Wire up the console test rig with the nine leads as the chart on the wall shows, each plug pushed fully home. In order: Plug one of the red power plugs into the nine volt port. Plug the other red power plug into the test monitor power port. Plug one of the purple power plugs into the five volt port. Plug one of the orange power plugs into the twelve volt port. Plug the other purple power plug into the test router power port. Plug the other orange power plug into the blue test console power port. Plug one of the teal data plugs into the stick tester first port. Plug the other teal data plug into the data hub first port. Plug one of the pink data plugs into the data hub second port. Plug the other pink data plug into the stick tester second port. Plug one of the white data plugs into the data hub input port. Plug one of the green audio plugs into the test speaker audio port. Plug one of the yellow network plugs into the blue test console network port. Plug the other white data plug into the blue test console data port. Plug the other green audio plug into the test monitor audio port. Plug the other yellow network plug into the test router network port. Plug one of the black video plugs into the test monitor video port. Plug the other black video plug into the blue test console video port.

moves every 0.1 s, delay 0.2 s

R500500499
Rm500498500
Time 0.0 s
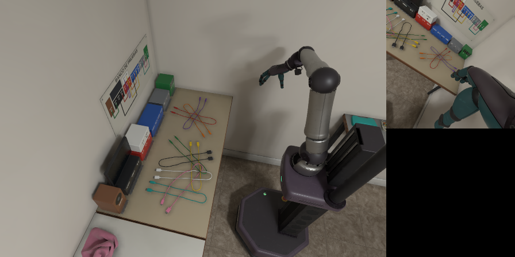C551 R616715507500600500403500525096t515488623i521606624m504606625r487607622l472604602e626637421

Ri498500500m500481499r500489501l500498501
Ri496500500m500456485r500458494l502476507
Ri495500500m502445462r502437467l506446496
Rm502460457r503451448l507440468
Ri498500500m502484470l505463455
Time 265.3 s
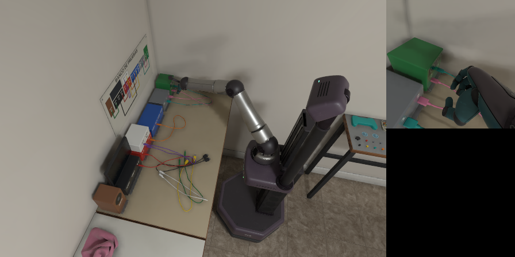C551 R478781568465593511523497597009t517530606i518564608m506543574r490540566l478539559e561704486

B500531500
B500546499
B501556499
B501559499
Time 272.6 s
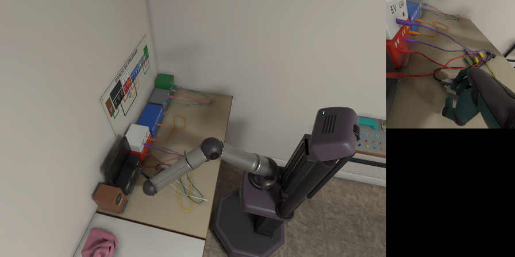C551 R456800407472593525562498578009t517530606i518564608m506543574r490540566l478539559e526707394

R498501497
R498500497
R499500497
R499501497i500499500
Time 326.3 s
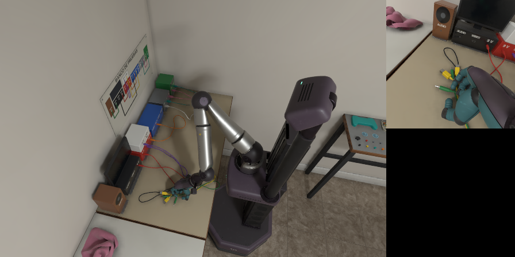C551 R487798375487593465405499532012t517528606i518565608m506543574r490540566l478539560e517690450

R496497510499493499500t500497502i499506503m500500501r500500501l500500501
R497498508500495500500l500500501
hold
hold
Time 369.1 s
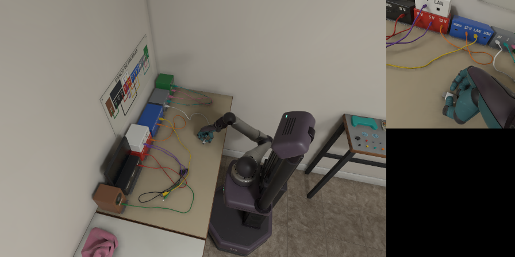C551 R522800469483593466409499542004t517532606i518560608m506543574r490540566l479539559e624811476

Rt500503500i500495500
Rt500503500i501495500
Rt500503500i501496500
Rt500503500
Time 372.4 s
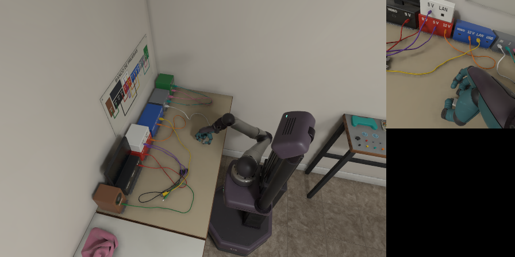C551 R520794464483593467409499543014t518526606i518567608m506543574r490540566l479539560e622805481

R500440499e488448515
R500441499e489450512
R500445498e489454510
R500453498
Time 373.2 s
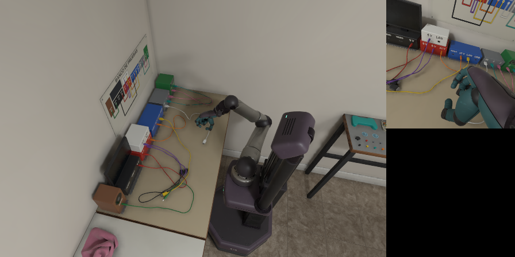C551 R520760464483593467409499542014t518526606i518567608m506543574r490540566l479539560e615775489

hold
B499500500
B491500500
B477500500
B461500500
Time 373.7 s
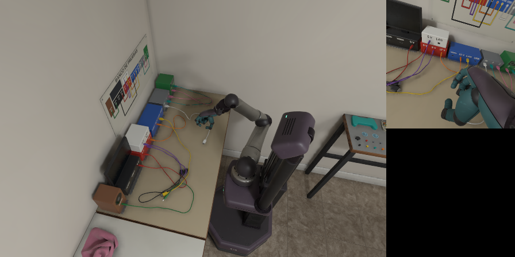C551 R520759464483593466409499542014t518526606i518567608m506543574r490540566l479539560e615774490

B449500500
R502499499 B443500500
B443500500
B449500501
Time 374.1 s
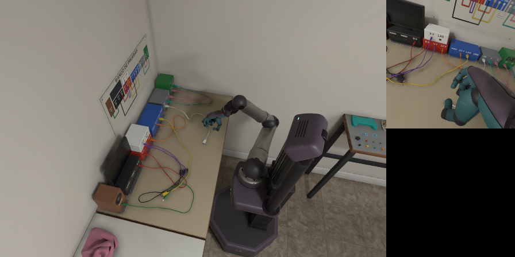C551 R533759461483593466409499542014t518526606i518567608m506543574r490540566l479539560e629774486

B459500501
B474500500
hold
hold
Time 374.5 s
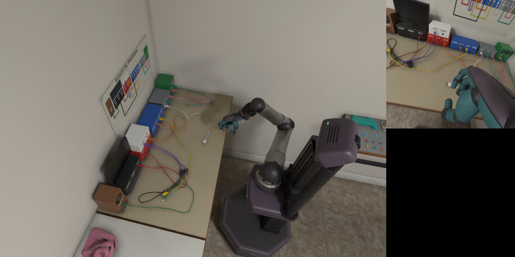C551 R555759456483593466409499542014t518526606i518567608m506543574r490540566l479539560e649774482

hold
hold
hold
hold
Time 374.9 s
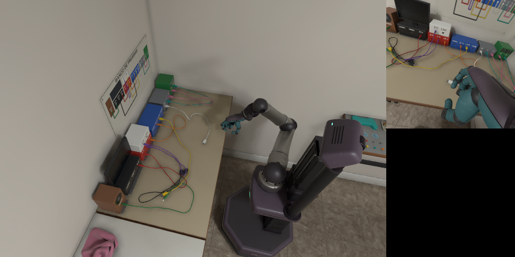C551 R556759455483593466409499542014t518526606i518567608m506543574r490540566l479539560e652774481

hold
hold
B495500500
B482500500
B465500500
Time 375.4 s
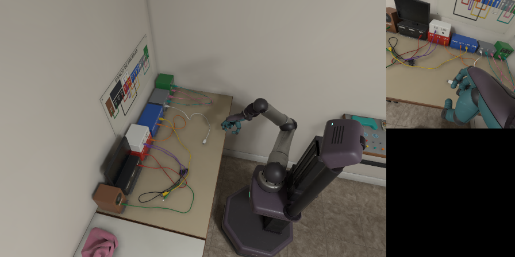C551 R557759455483593466409499542014t518526606i518567608m506543574r490540566l479539560e652774481

B451500500
B444500500
B442500500
B447500500
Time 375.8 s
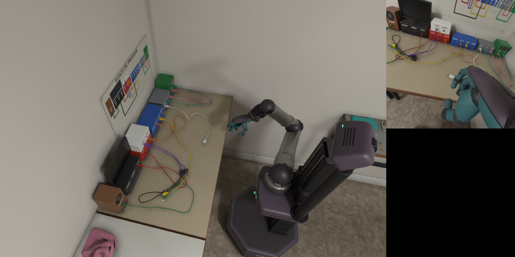C551 R568759453483593466409499542014t518526606i518567608m506543574r490540566l479539560e664774478

B456500500
B471500500
B487500500
hold
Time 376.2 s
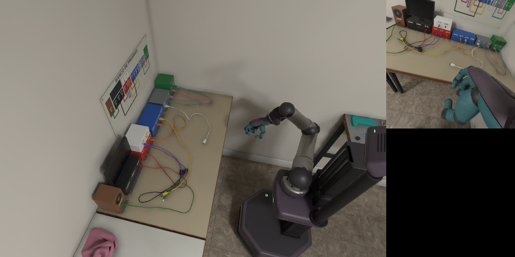C551 R590759447483593466409499542014t518526606i518567608m506543574r490540566l479539560e685774473

hold
hold
hold
hold
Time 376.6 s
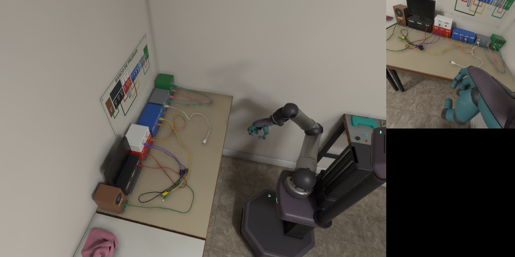C551 R593759447483593466409499542014t518526606i518567608m506543574r490540566l479539560e688774473

hold
hold
B496500500
B485500500
B469500500
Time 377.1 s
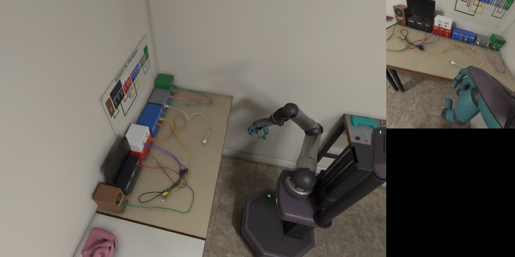C551 R593759447483593466409499542014t518526606i518567608m506543574r490540566l479539560e688774473

B455500500
B445500500
B442500500
B445500500
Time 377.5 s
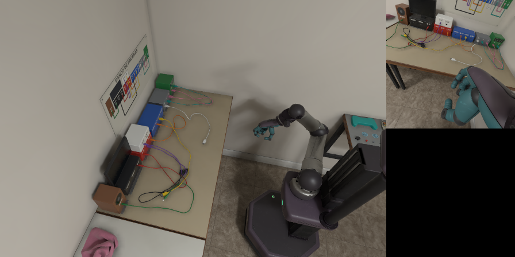C551 R603759444483593466409499542014t518526606i518567608m506543574r490540566l479539560e699774470

B454500500
B467500500
B483500500
hold
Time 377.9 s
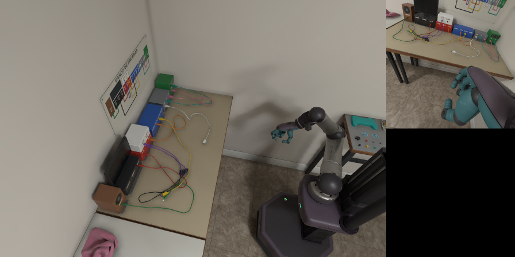C551 R626759439483593466409499542014t518526606i518567608m506543574r490540566l479539560e721774465

hold
hold
hold
hold
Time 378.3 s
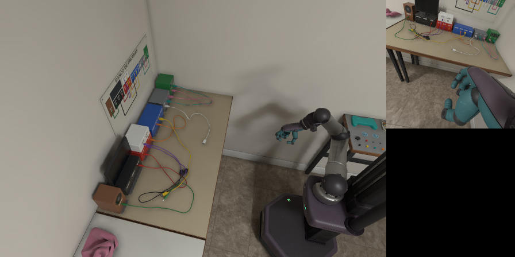C551 R629759438483593466409499542014t518526606i518567608m506543574r490540566l479539560e725774464

hold
hold
R493504508
R486508517
R478513528
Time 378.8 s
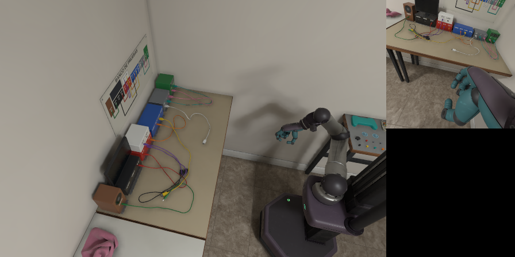C551 R630759438483593466409499542014t518526606i518567608m506543574r490540566l479539560e725774464

R473516534500499500500e482510508
R470518538500499499500e479512509
R470518538e478512509
R472516534
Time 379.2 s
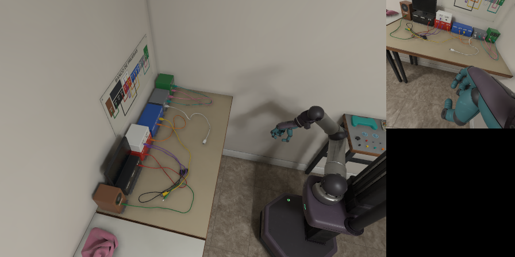C551 R624762446483593466409499542014t518526606i518567608m506543574r490540566l479539560e722776465

R477514528501499500500
R485509519
hold
hold
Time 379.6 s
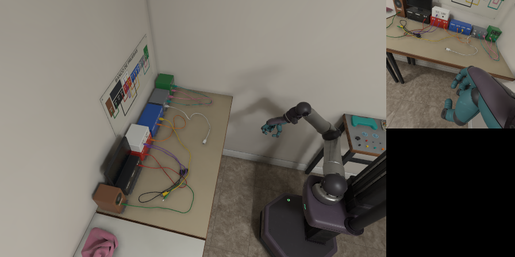C551 R615768457485593465409500541014t518526606i518567608m506543574r490540566l479539560e715779468

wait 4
R500499498
hold
hold
Re507491498
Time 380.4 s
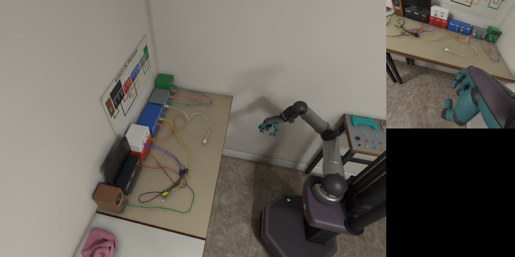C551 R613769460485593466409500540014t518526606i518567608m506543574r490540566l479539560e714780468

Re519477493
R501499499e529459487
Re533449482
Re532445478
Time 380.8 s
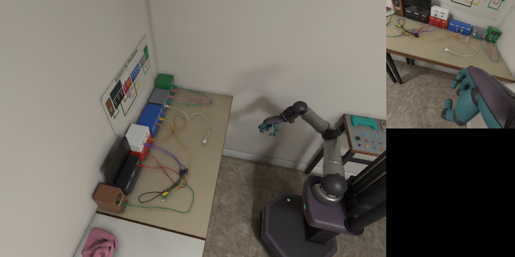C551 R613769459485593466409500540014t518526606i518567608m506543574r490540566l479539560e716777468

Re528444475
Re524443472
Re519443470
Re514443468
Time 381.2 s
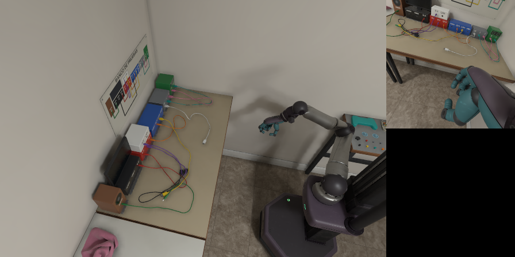C551 R613769459485593466408500540014t518526606i518567608m506543574r490540566l479539560e726760462

Re509446468
Re505457473
hold
hold
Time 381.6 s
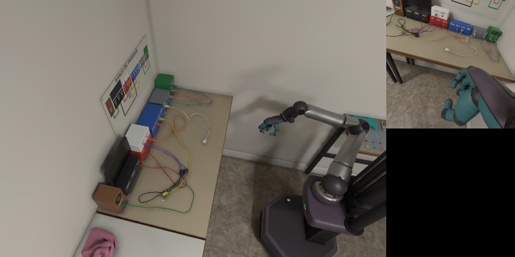C551 R613769459485593466408500540014t518526606i518567608m506543574r490540566l479539560e731742452

hold
hold
R489504497
R476509494
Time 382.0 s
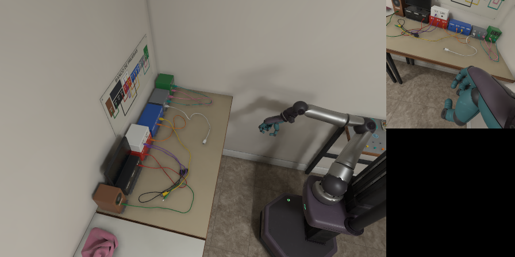C551 R613769460485593466409500540014t518526606i518567608m506543574r490540566l479539560e732736448

R462515491
R453518489500501500500
R449520488
R448520488e454491515
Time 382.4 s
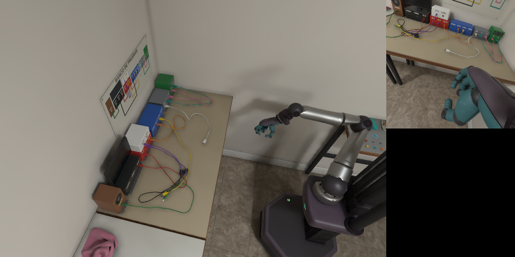C551 R605772458485593466408500540014t518526606i518567608m506543574r490540566l479539560e727734450

R453518488
R461515490
R475509493
hold
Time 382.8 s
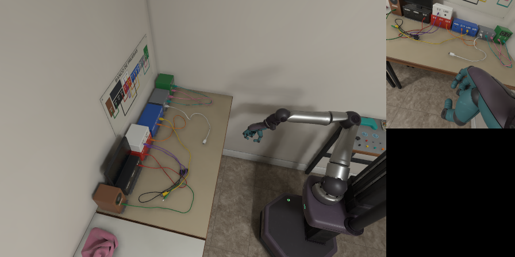C551 R589778454485593466409500541014t518526606i518567608m506543574r490540566l479539560e713731454

hold
R500500499
R500500499500500500500
hold
hold
